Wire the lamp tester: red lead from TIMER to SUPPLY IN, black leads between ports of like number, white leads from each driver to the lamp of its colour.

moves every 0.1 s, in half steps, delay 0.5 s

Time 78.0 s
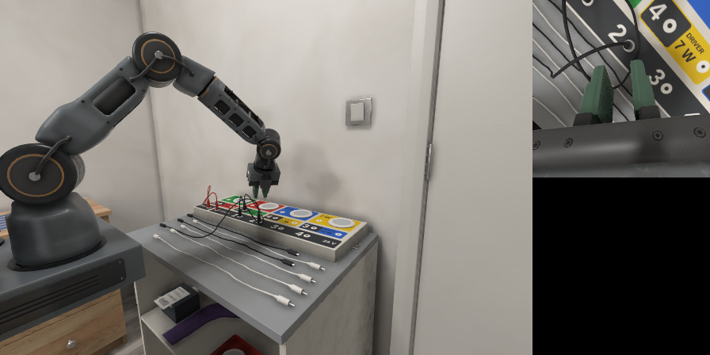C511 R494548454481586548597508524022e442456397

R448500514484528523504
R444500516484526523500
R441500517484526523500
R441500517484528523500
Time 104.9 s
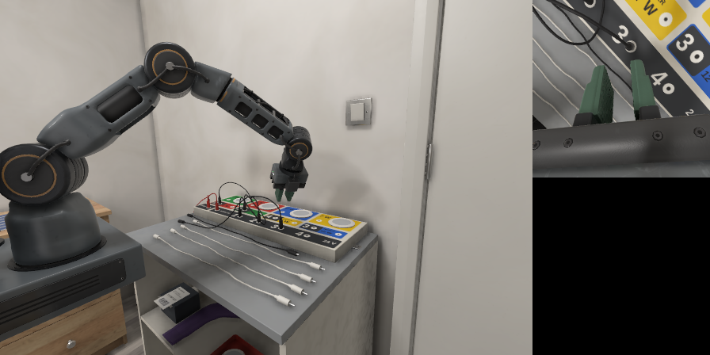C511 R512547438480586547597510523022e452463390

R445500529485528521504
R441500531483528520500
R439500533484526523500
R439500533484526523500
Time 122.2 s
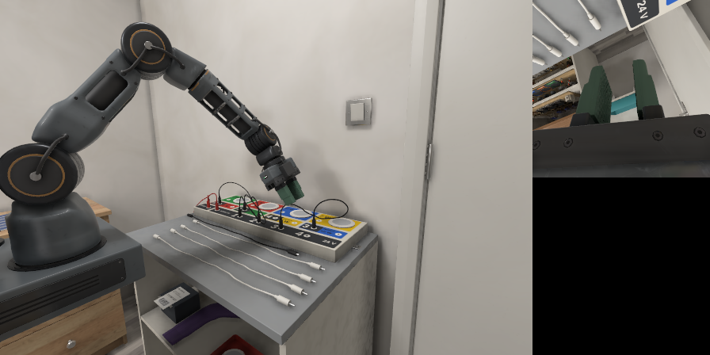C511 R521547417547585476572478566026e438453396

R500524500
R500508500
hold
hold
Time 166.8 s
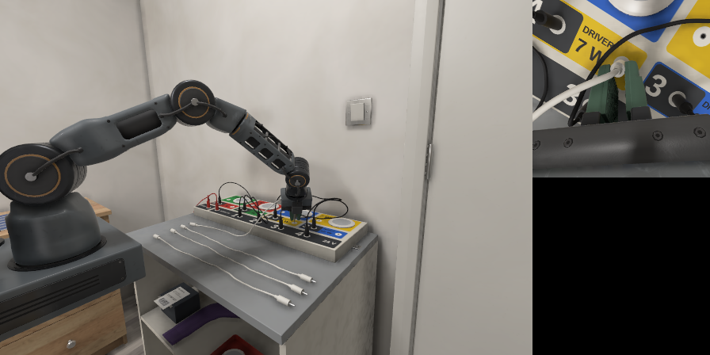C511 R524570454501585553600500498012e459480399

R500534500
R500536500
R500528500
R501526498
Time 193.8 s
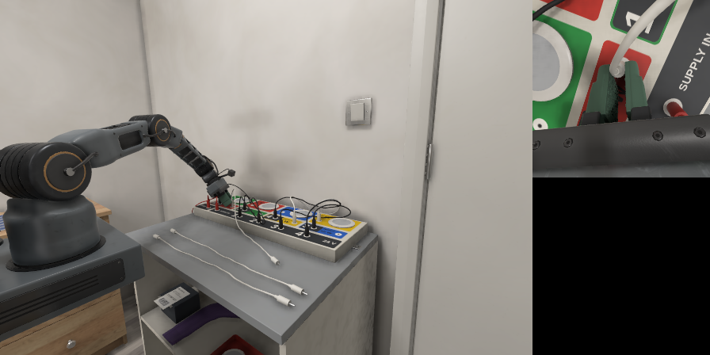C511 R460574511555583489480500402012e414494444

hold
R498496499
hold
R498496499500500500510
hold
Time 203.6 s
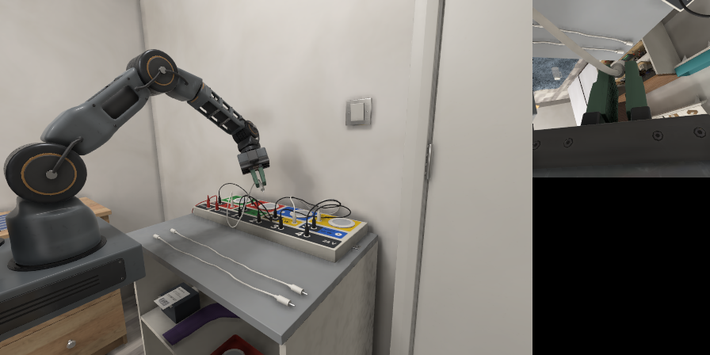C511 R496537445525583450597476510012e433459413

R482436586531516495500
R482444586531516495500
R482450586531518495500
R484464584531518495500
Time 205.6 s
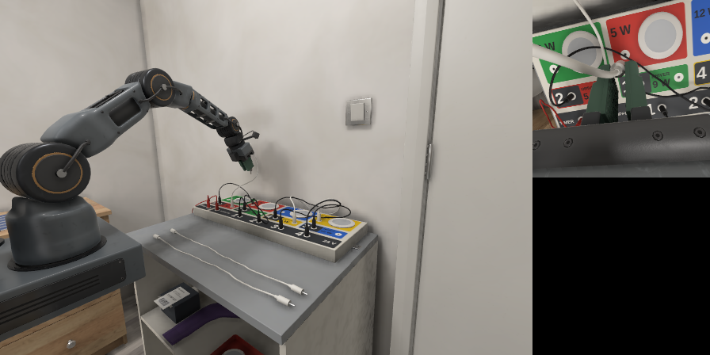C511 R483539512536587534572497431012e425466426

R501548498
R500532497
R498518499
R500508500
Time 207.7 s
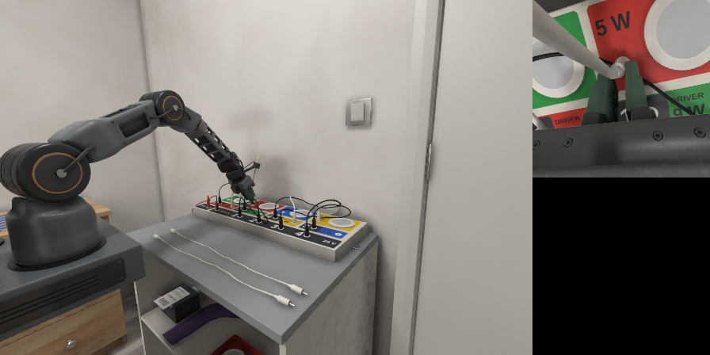C511 R483568512538584537569500428012e429479432

R490502497
R484500498
R481498499
R478500499
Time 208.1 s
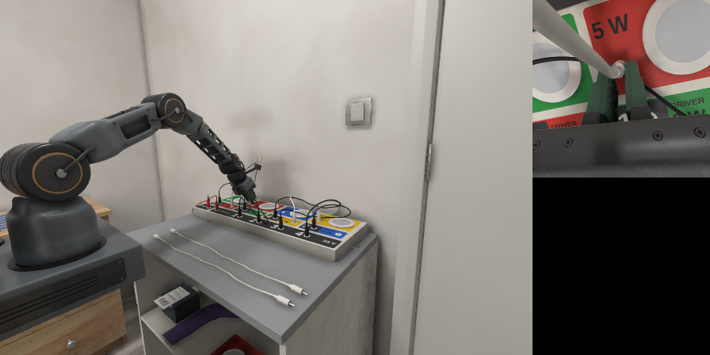C511 R484570512538585537569500428012e430480432

R477500498
R481500499
R487500501
R494500501
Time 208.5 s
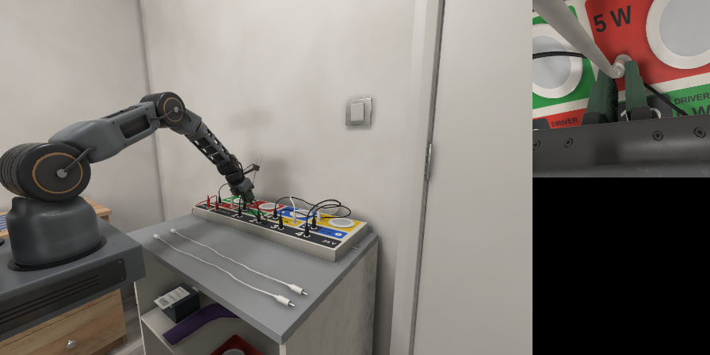C511 R482571512538584537569500428012e429480433

hold
R506500499
R514500501
R522498501
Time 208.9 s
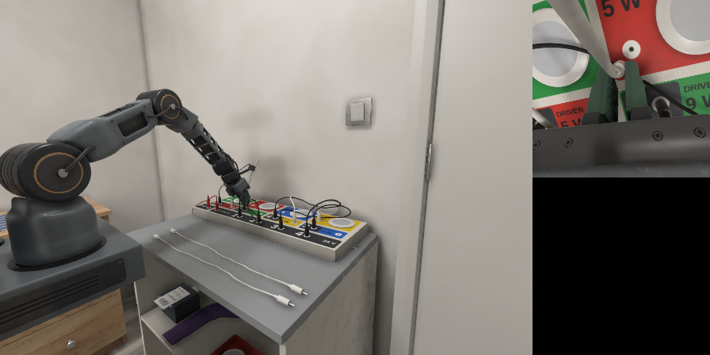C511 R478571511538584537570500428012e427478433

R523496502
R520498500
R517500500
R510500500
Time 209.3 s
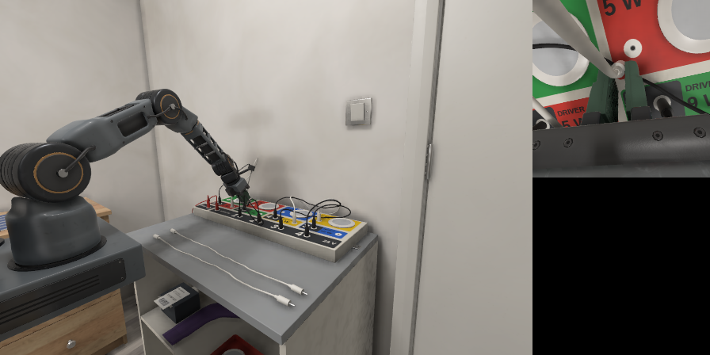C511 R478571512538584537570500428012e427478433

hold
hold
hold
hold
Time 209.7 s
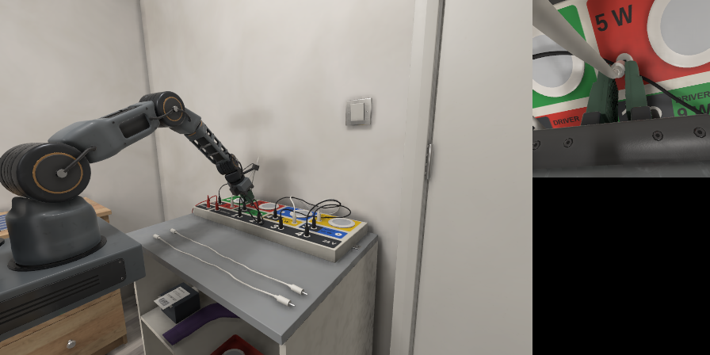C511 R482570512538584537569500428012e429479433

R500500500
R499502502500500503500
R499508502
R500512500
R500518500
R500526500
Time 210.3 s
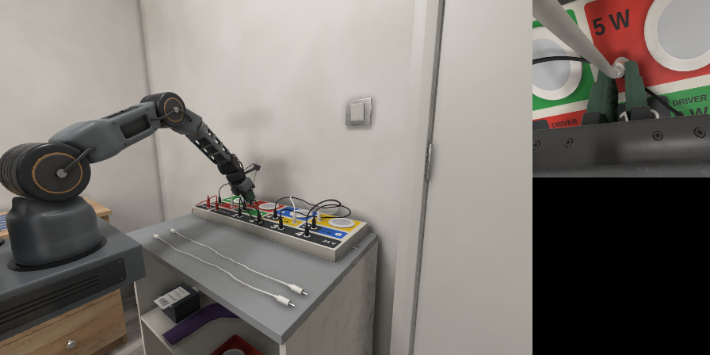C511 R483570512538584537569500428012e429480433

R500534500
R500530500
R498536499
R498540499
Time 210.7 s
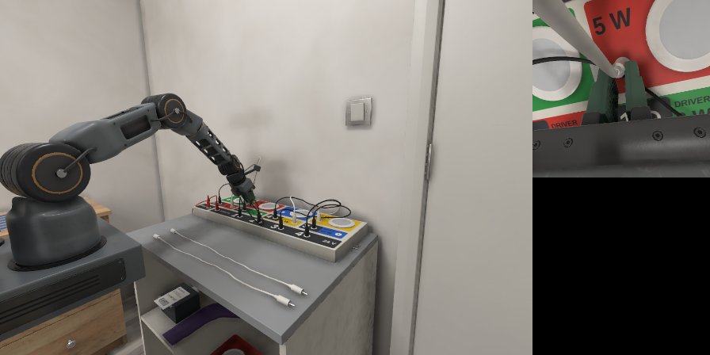C511 R483571512538585538569501428012e430481433

hold
hold
hold
R497518498
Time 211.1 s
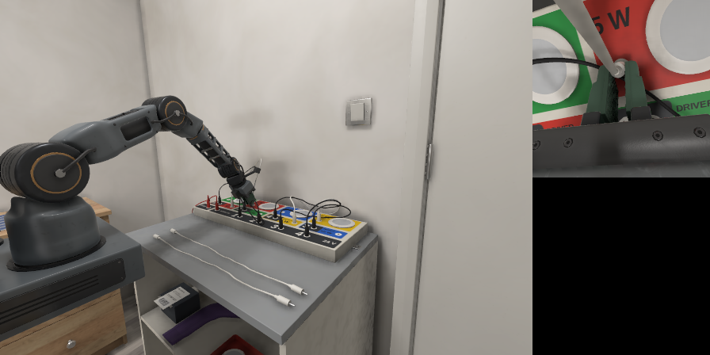C511 R484573512539584539569501428012e430482433

R497504498
R497500498
R497500498
hold
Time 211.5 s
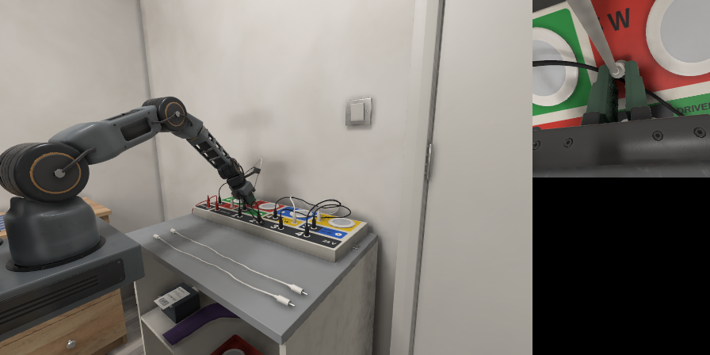C511 R484574512539583539569501428012e430483434

hold
R497500498499500502510
R497500498499500502507
hold
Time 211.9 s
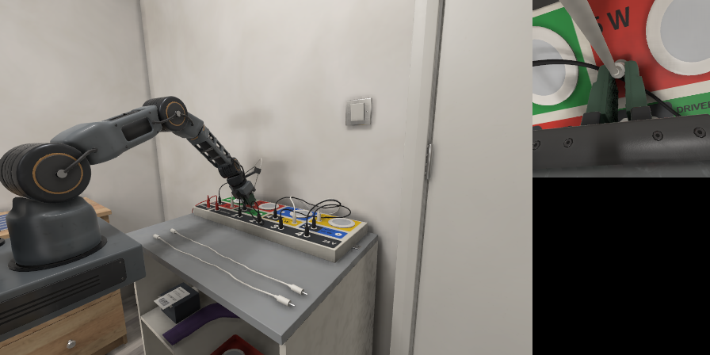C511 R484574512538585538569501428012e430483433

hold
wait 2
R503498500496500502500
R503496500489500509500
R503494500483500517500
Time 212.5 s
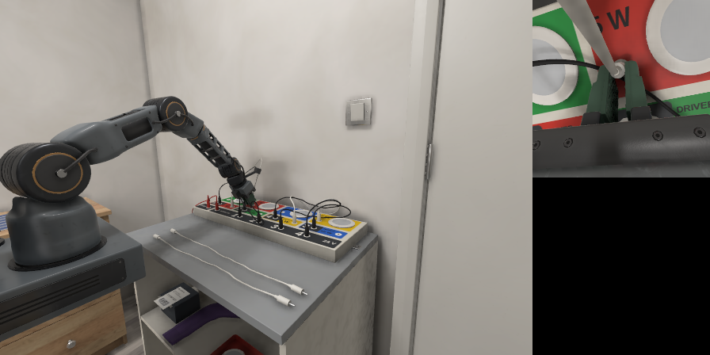C511 R484574512537585537569501428015e430483433

R500494500482500519500
R500494500487500515500
R500496500493500507500
R497500500
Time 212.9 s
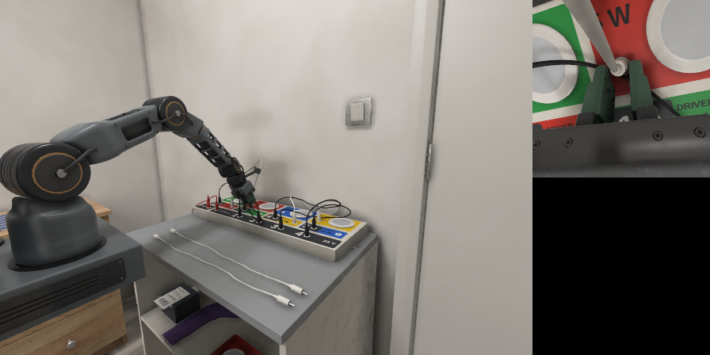C511 R483574512537586536570501428019e430483433

hold
R500500500500500500481
hold
hold
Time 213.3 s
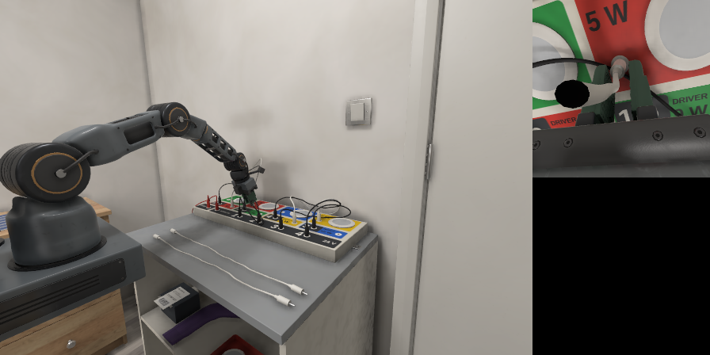C511 R484572512526593526569500428019e432487434

hold
hold
hold
hold
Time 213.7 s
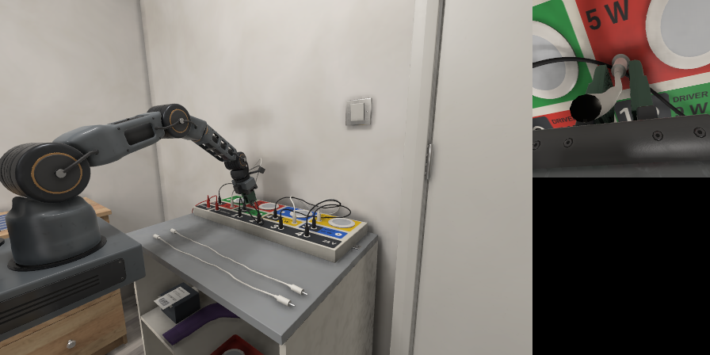C511 R483572512526593525569500428019e432487434

hold
hold
R500500500
hold
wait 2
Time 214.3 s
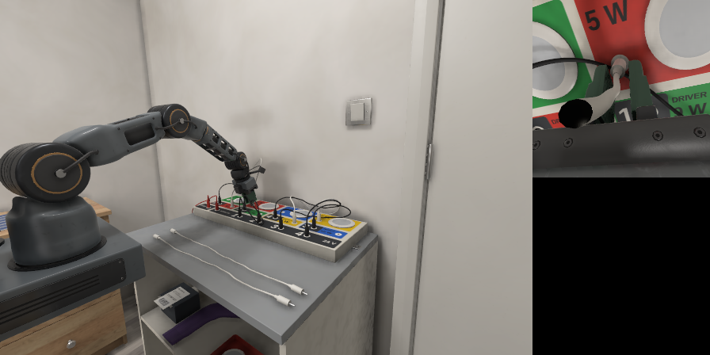C511 R484572512526593525569500428014e432487434

hold
R500506500
R500512500
R500520500
R500528500
R500534500
R498538499
R498536499
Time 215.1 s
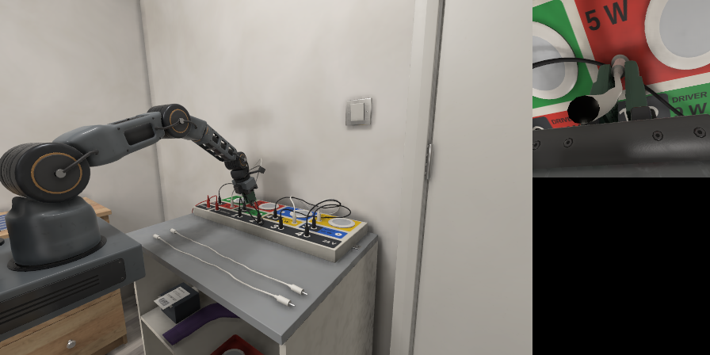C511 R483572512526593525569500428012e432487434

hold
hold
R498534496
R500538497
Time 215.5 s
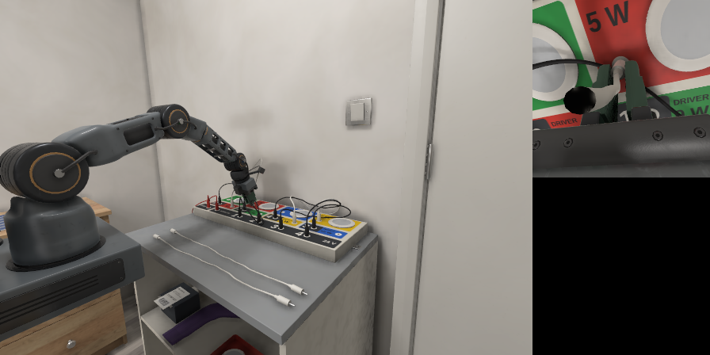C511 R484573512527592527569500428013e432488435

R500540497
R498540496
R498540496
hold
hold
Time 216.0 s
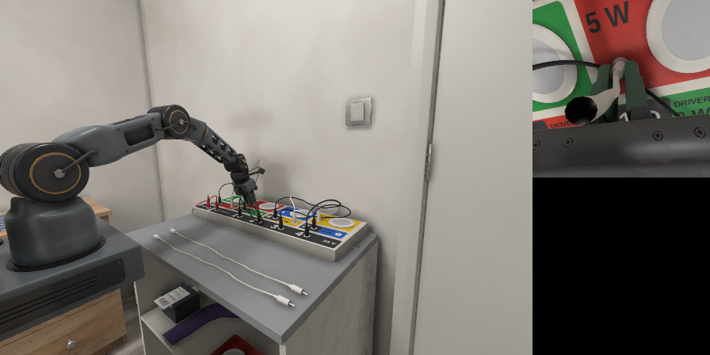C511 R484574512528592527569500428012e432488435

R498530496
R498516496
R498500496
R498498496
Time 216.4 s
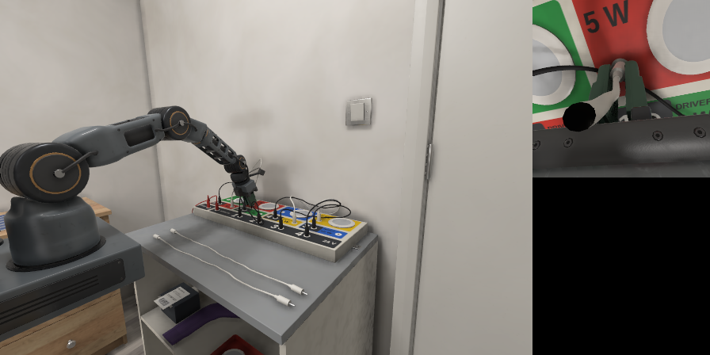C511 R484575512527592527569500428012e432489435

hold
hold
R498496499499500502510
hold
hold
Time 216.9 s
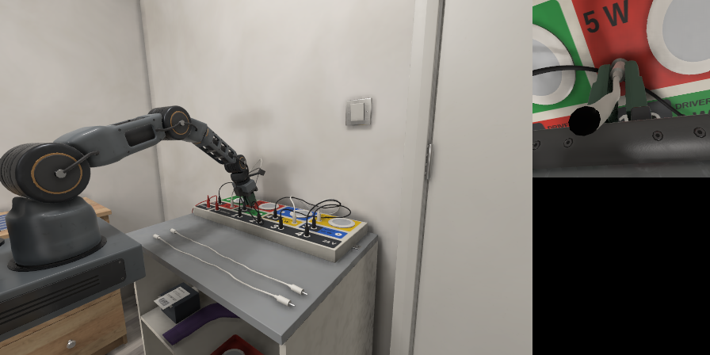C511 R484575512527593526569500428012e432489435

hold
hold
R500500497
R496492495
R488472486
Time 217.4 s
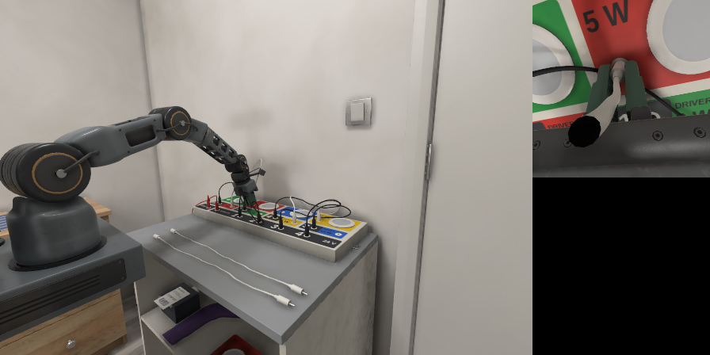C511 R484575512526593525569500428012e432489435

R481446482
R478420479500502503500
R480408483500506507500
R484408488499512514500
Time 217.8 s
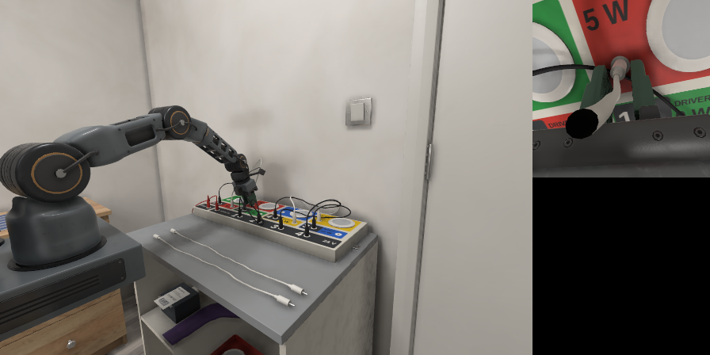C511 R483574512526593525569500428022e432489435

R483424490499516522500
R479440488499520529500
R471462482498524530500
R465482477499526532500
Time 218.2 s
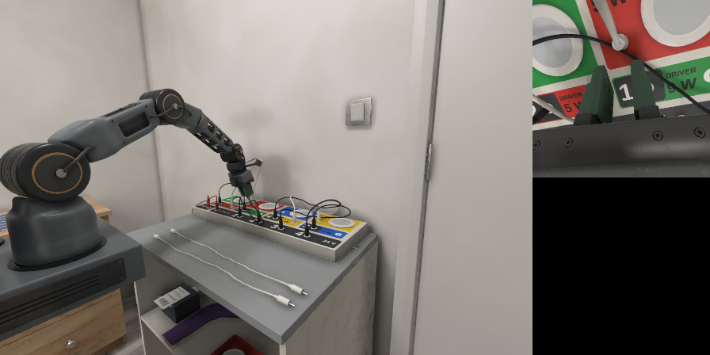C511 R480561508525594525569501427022e429478431

R458498472499524532504
R453500469499524532500
R447500467499524532500
R444500465499524532500
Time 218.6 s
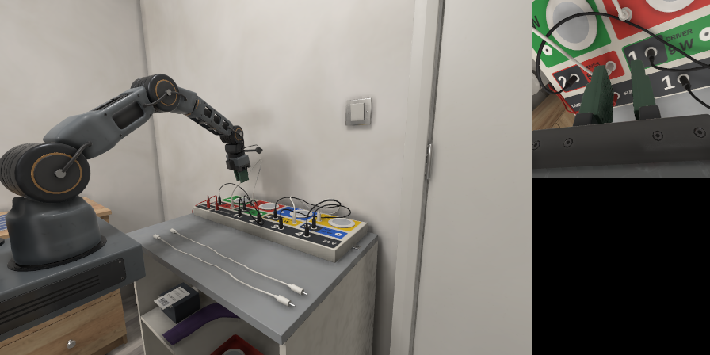C511 R475546506512597522558511419022e428469427

R444500465499524532500
R444500465499524532500
R444500465498524530500
R446498466498524530500
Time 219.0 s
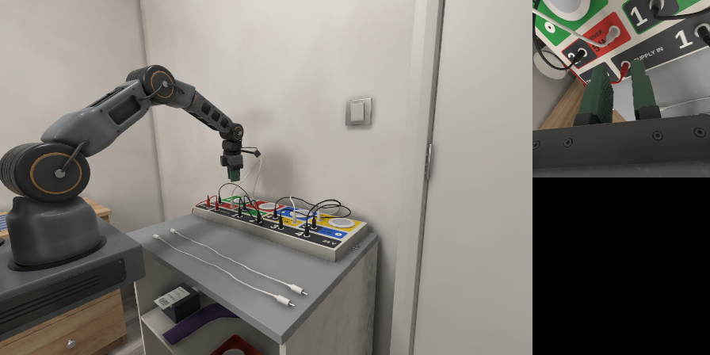C511 R466545500494598521538522410026e427465423

R446498466499524532500
R446498466499524532500
R446498466499524532500
R446498466499524532500
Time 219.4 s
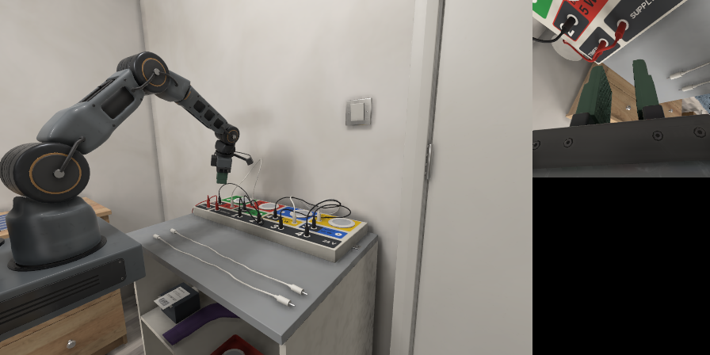C511 R454545492476594524516528405026e425459418

R446498466499524532500
R446498466499524532500
R447498467499524532500
R447496467499524532500
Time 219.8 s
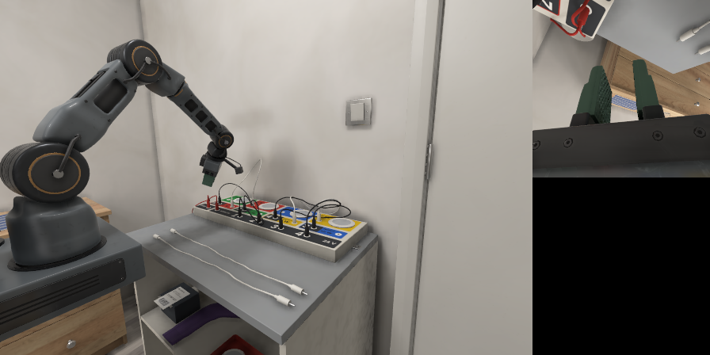C511 R442544485461587529492528404026e423454413

R447496467499522532500
R451498469501522530500
R456512473501524530500
R462534477499524532500
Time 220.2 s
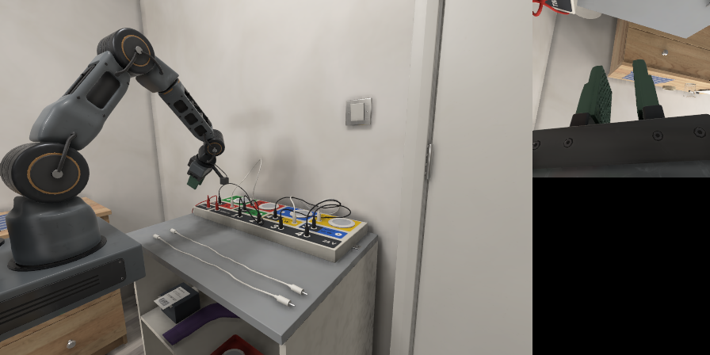C511 R431544478448577537469523408026e421449409

R470562483499522529500
R478590486500518524500
R485604489500514517500
R492608494499508512500
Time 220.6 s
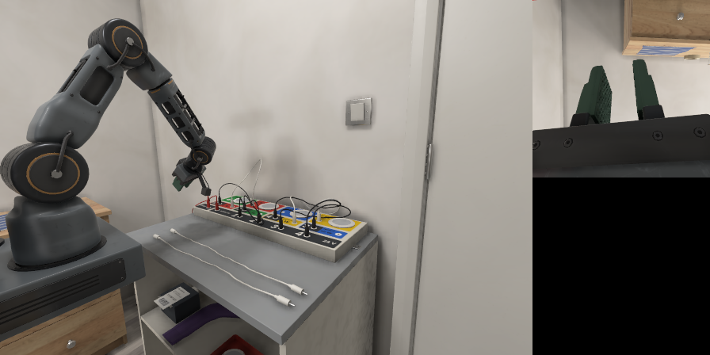C511 R420543471439564547449514415026e419446405

R497590498
R498566499
R498536499
R498514499
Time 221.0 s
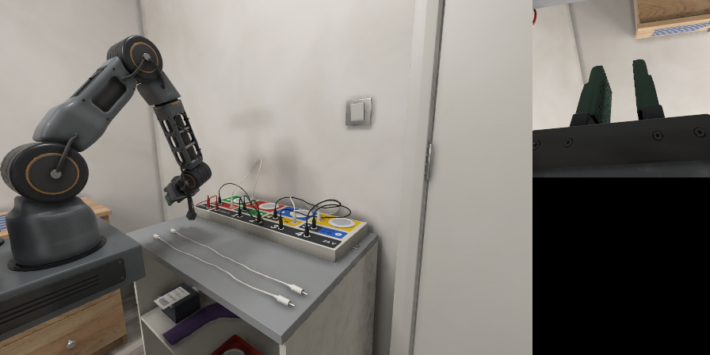C511 R414558468436552556435502424026e424452411

hold
hold
R500506500500500500496
R498514499
